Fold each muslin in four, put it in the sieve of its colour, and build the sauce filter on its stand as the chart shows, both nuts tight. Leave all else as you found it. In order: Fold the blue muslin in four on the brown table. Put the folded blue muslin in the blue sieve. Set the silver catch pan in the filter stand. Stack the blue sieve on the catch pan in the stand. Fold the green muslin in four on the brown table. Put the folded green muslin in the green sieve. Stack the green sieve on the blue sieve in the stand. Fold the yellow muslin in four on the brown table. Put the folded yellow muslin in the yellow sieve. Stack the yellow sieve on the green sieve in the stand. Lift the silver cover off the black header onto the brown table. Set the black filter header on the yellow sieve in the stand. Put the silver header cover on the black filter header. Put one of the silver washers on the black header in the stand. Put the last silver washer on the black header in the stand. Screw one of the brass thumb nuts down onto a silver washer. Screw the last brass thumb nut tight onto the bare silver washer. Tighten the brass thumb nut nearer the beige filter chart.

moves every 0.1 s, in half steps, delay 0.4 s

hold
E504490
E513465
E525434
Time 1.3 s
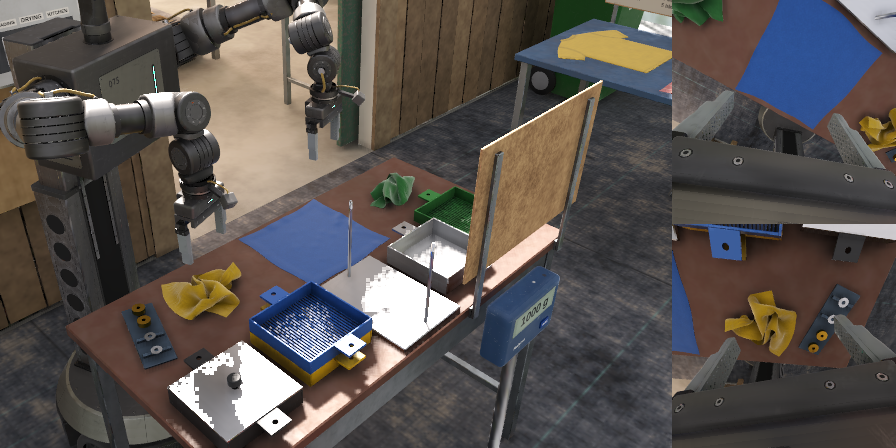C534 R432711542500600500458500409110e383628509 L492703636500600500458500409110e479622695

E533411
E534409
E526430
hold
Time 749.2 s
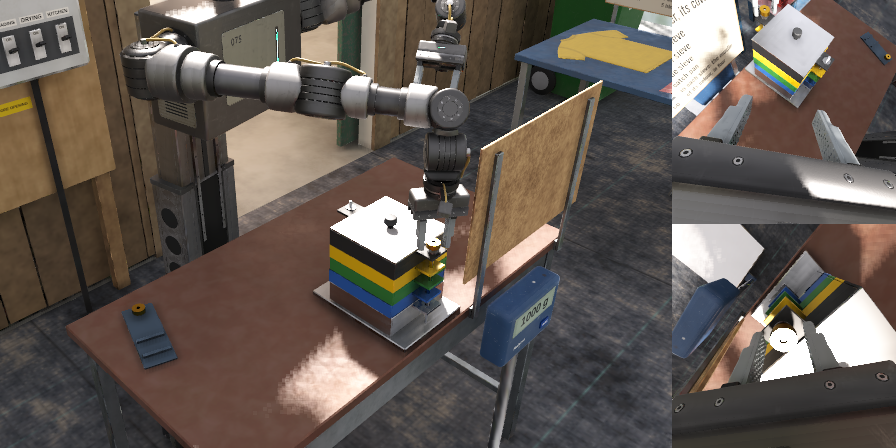C534 R549709540498600501402499480044e493633559 L555665626478571433405500531071e563619735

R500500500498500497500
R500500500
hold
hold
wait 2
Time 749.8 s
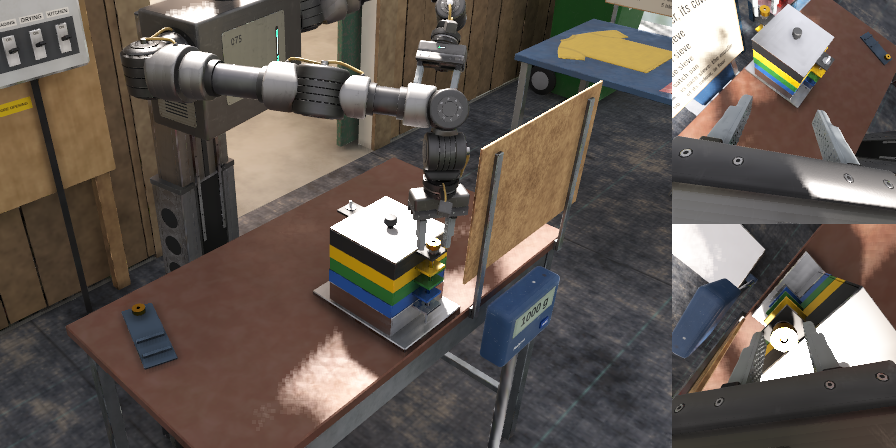C534 R549709541499600500402499480044e491632556 L555665626478571433405500531071e563619735

R499500498500492500500
R499500498500452500500
R499500498500410500500
R498498501500390500500
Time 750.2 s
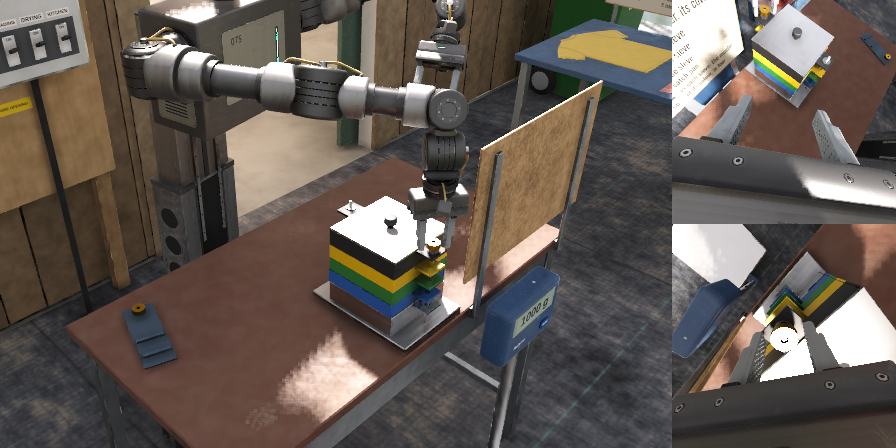C534 R549709541500600500402500480044e491631555 L555665626478571433405500531071e563619735

R498498501500422500500
hold
R500500500500494500500
hold
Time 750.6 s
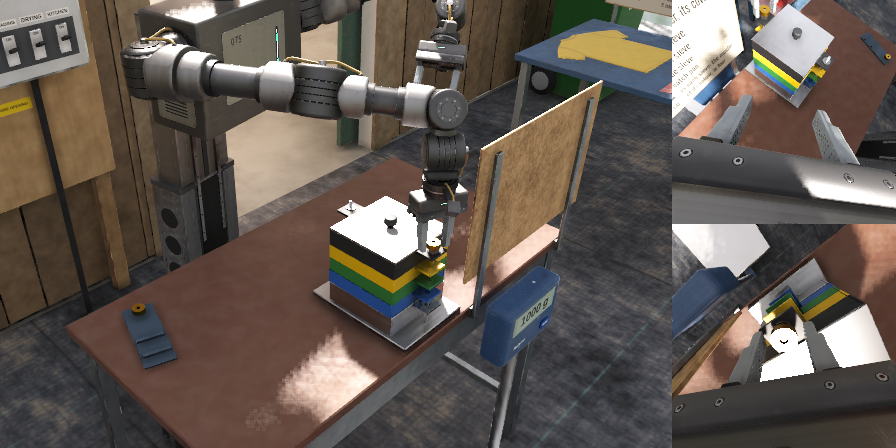C534 R549709540500600500412500452044e490630554 L555665626478571433405500531071e563619735

R500500500
hold
hold
R499500498500500500495
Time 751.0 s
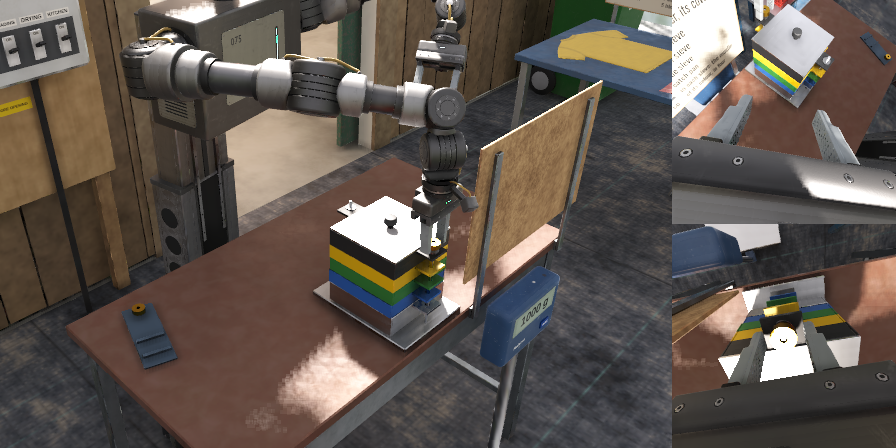C534 R549709541500600499434500425044e489628552 L555665626478571433405500531071e563619735

hold
R500500500500500500495
hold
R500500500500500500495
hold
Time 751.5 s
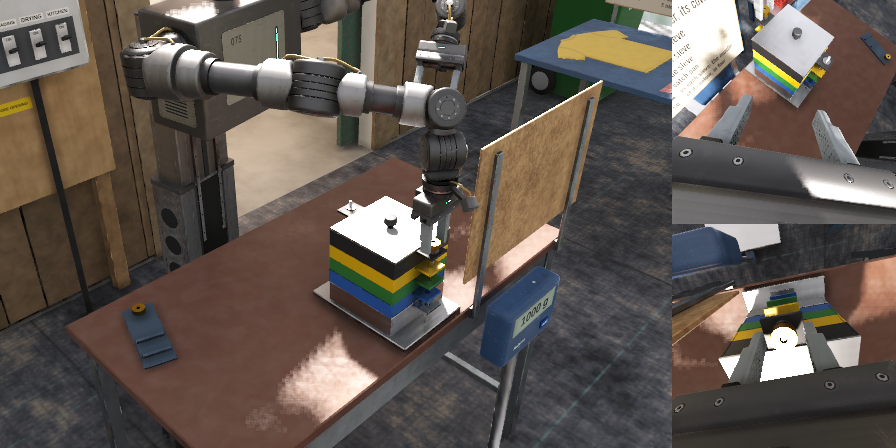C534 R549709540500600499433500425041e490628552 L555665626478571433405500531071e563619735

R498500501500500500495
hold
hold
hold
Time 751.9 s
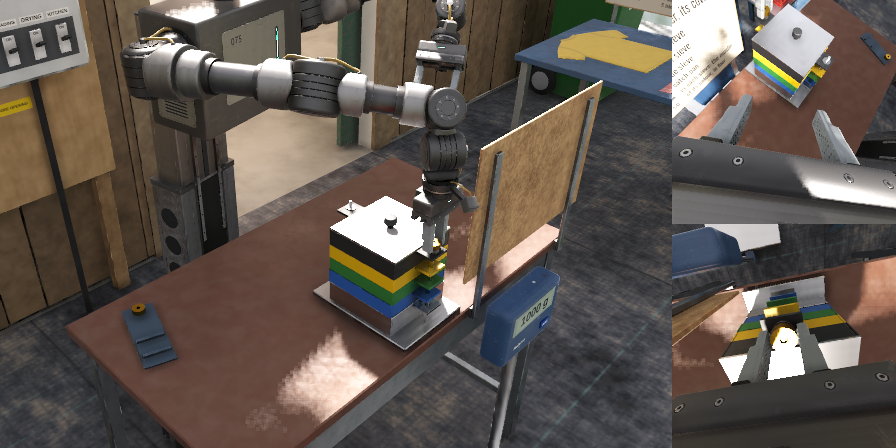C534 R549709540500600499433500425031e490629552 L555665626478571433405500531071e563619735

R500500500500500500495
hold
hold
hold
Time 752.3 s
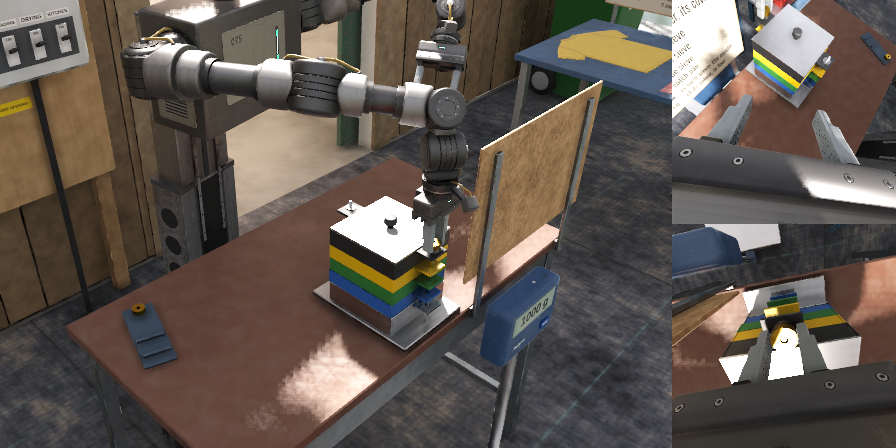C534 R549709541500600499434500425030e490628552 L555665626478571433405500531071e563619735

R499500498500506500500
R499500498500532500500
R499500498500560500500
R499500498500580500500
R499500498500584500500
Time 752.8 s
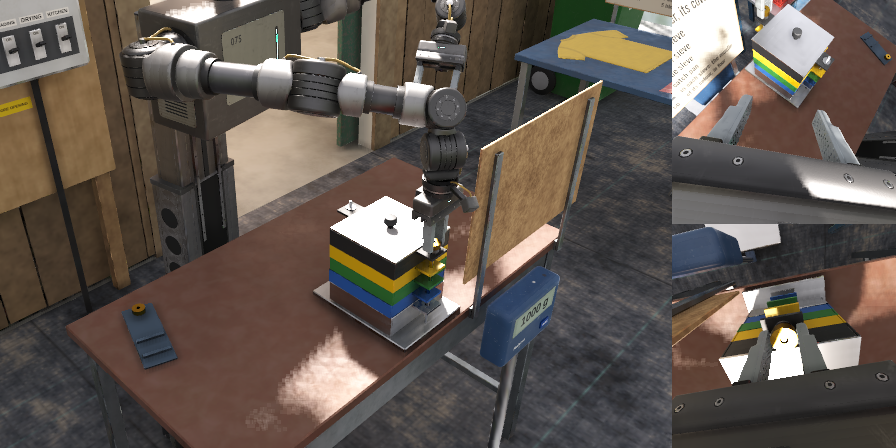C534 R549709541500600499434500425029e490629553 L555665626478571433405500531071e563619735

R500500500500566500500
R500500500500534500500
hold
hold
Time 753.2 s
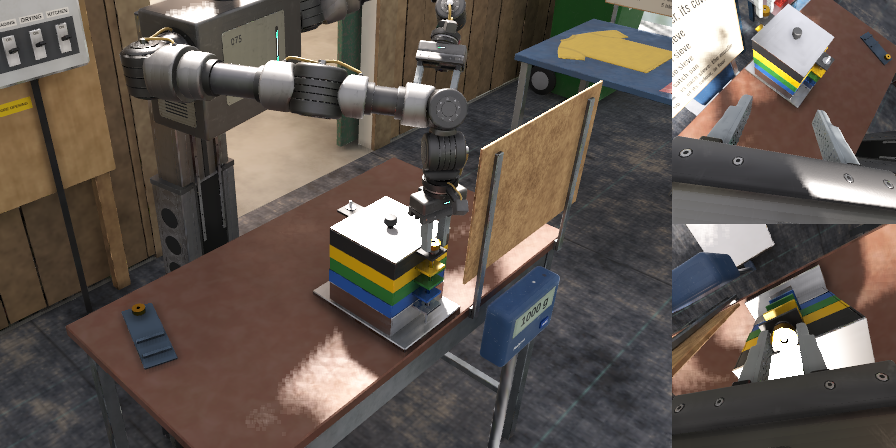C534 R549709540500600500413500451029e490631554 L555665627478571433405500531071e563619735

R500500500500500500515
hold
hold
hold
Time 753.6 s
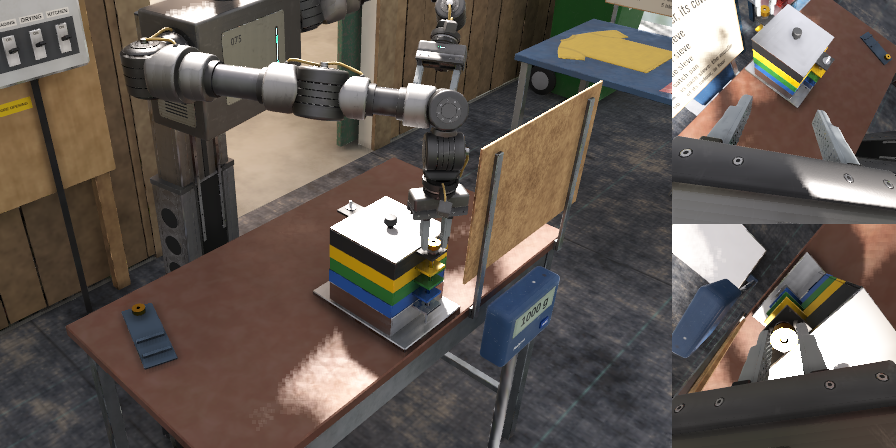C534 R549709540500600500402500480029e492633557 L555665626478571433405500531071e563619735

hold
hold
R500500500500478500500
R500500500500442500500
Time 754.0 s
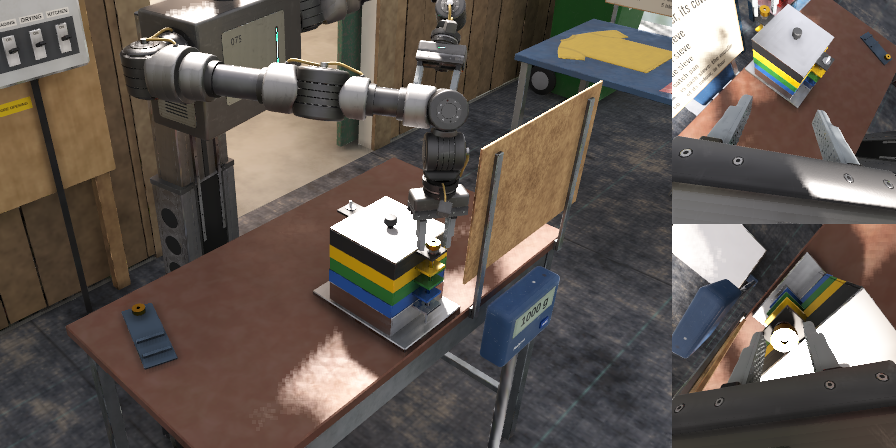C534 R549709540500600500402500480044e492633557 L555665626478571433405500531071e563619735

R497500499500410500500
R497500499500398500500
R499500498500418500500
R500498500500454500500
hold
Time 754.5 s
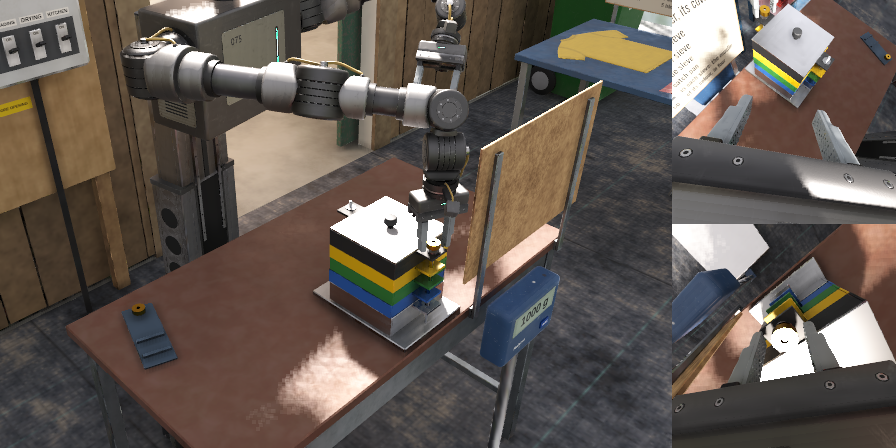C534 R549709541500600499410500457044e491632556 L555665626478571433405500531071e563619735

hold
hold
hold
R500500500500500500495
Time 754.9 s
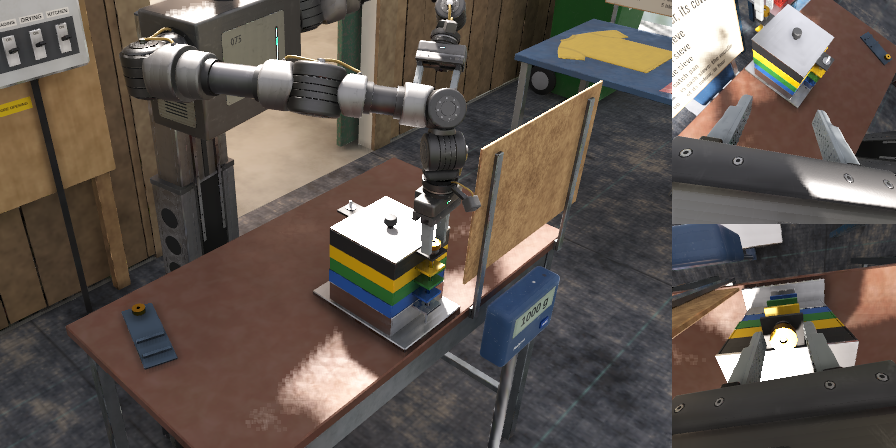C534 R549709540500600499439499421044e490629553 L555665626478571433405500531071e563619735

hold
hold
R498500501500500500495
hold
R499500498500500500495
